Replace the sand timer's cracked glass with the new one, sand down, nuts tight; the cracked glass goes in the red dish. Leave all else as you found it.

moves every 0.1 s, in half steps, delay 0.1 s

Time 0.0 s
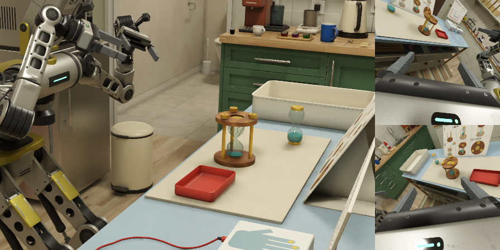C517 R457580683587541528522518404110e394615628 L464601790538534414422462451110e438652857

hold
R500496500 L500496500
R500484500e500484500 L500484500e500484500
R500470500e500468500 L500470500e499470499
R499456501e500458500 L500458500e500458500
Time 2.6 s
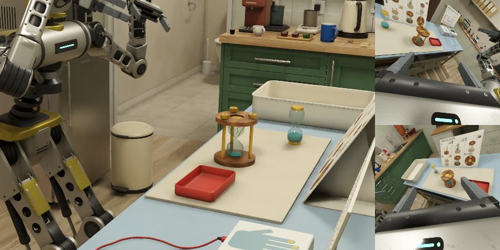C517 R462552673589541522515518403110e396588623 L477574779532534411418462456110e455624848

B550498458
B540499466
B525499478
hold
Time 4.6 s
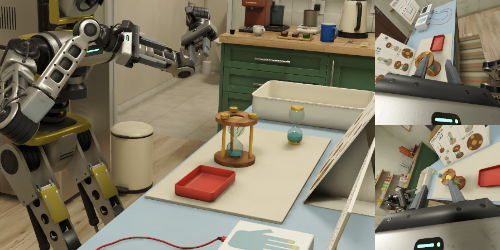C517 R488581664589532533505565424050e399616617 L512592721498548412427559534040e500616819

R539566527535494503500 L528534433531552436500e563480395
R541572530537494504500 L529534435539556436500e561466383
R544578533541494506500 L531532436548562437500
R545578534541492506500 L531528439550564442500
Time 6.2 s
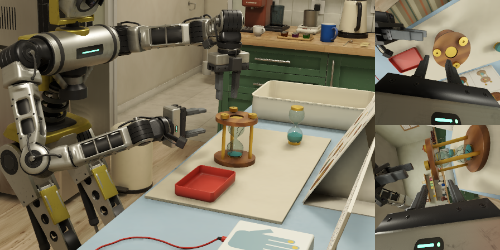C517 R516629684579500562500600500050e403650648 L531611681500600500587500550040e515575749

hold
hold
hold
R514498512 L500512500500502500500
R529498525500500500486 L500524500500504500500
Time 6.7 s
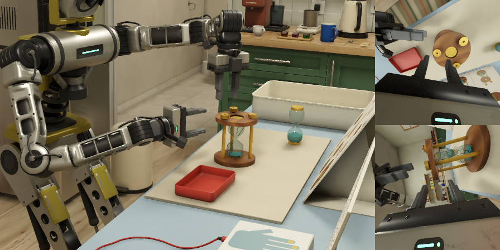C517 R516629684579500562500600500050e405650648 L531612681500600500587500550040e515576749

R536498532 L500530500500504500500
R537498531 L499530499500504500500
R536498530 L497528500
R534500528 L499524501500502500500
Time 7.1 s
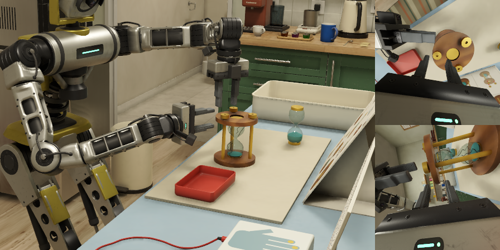C517 R523628690579500562500600500036e411649651 L531617681500600500588500547040e516578750

R529500522 L500512500
R523500516
R512500510
L500500500
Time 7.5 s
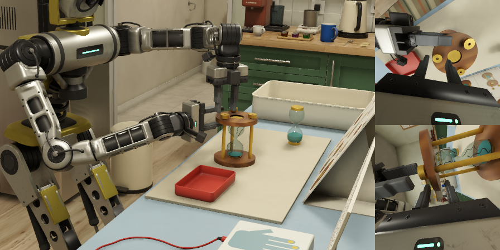C517 R529628695579500562500600500036e417648654 L530620681500600500589500547040e516580750

R500500500
R500500500500500500464
hold
hold
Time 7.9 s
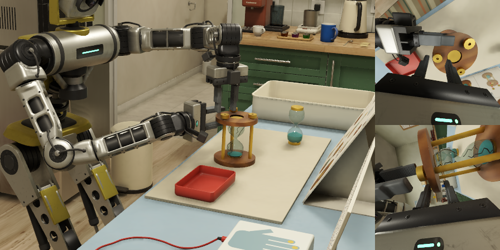C517 R530628696579500562500600500018e418648655 L530620681500600500589500547040e516580750

hold
hold
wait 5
L500514500500506500494
L500526500500510500500
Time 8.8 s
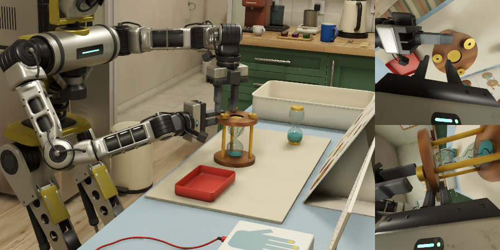C517 R530628696579500562500600500012e417648655 L530621681500600500589500546040e516580751

L500526500500512500500
L500516500500512500500
hold
hold
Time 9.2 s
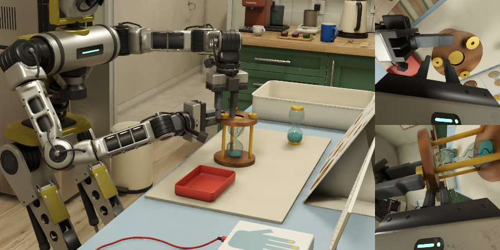C517 R530628696579500562500600500012e417648655 L530625681500600500592500538034e516582751

hold
L499500501500500500466
hold
hold
hold
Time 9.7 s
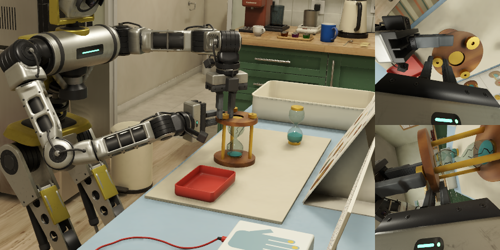C517 R530628696579500562500600500012e417648655 L530625681500600500592500538023e517582751

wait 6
L500500503500450500500
L500500503500402500500
L499500501500384500500
L499500501500382500500
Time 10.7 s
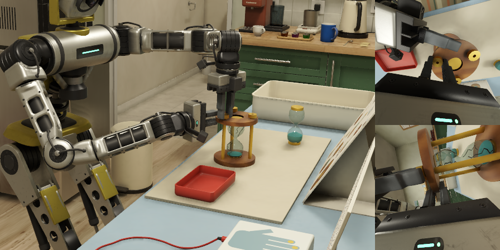C517 R530628696579500562500600500012e418648655 L530625681500600500565500576023e517582751

L499500501500382500500
L499500501501382501500
L499500501501382501500
L499500501500382500500
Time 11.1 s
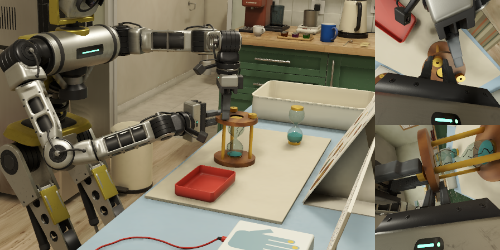C517 R530628696579500562500600500012e417648655 L530625681500600500482500598023e517582751

L499500501501382499500
L500500500503382500500
L500500500501382501500
L500500500500382500500
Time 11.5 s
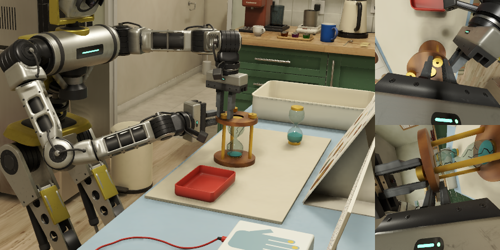C517 R530628696579500562500600500012e417648655 L530625681500600500412500548023e517582751

L500500500500382500500
L500500500500384500500
L500500500500384500500
L500500500500382500500
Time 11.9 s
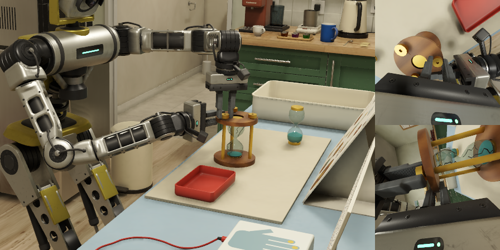C517 R530628696579500562500600500012e418648655 L530625681500600500407500463023e517582752

L500500500501382501500
L500500500501382501500
L501500501500382500500
L501500501501382499500
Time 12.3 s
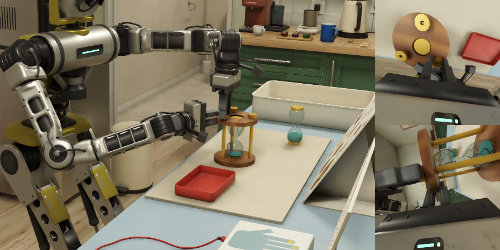C517 R530628696579500562500600500012e418648655 L530625681500600500471500404023e517582751

L501500501501382499500
L501500501501382499500
L501500501501382501500
L501500501501382501500
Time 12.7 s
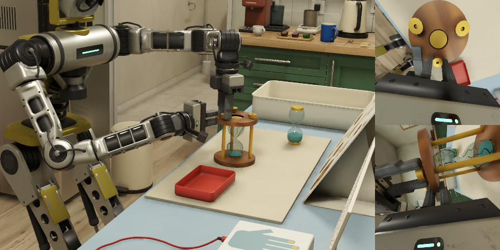C517 R530628696579500562500600500012e418648655 L530625681500600499556499417023e517582752

L501500501503384500500
L500500503503392500500
L500500503500432500500
L500500503500474500500
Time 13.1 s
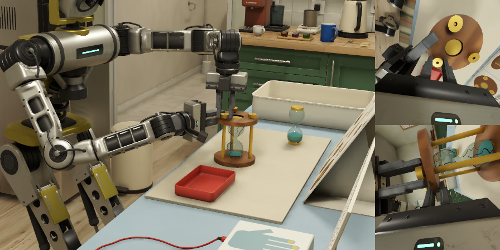C517 R530628696579500562500600500012e418648655 L530625681500600499599500483023e517582751

hold
hold
L501500501501502501511
hold
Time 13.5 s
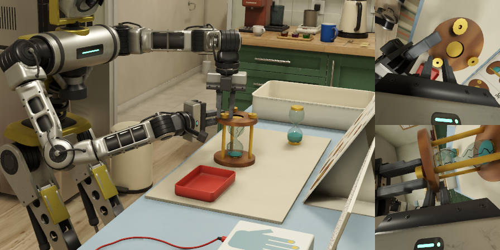C517 R530628696579500562500600500012e418648655 L530625681500600499599500489023e517582752

hold
hold
L499500499500508500500
L499500499500550500500
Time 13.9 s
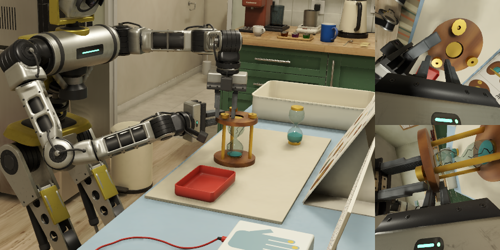C517 R530628696579500562500600500012e417648655 L530625681500600500599500487034e517582751

L500500500500594500500
L500500500499614499500
L500500500499618499500
L500500500500618500500
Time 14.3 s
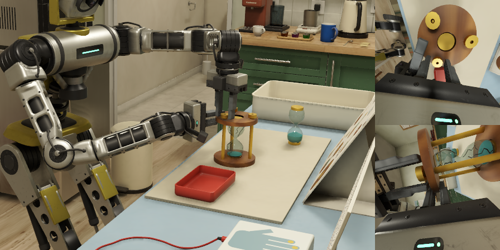C517 R530628696579500562500600500012e417648655 L530625681500600500568500427034e517582751

L500500500500618500500
L500500500500618500500
L500500500500618500500
L500500500500618500500
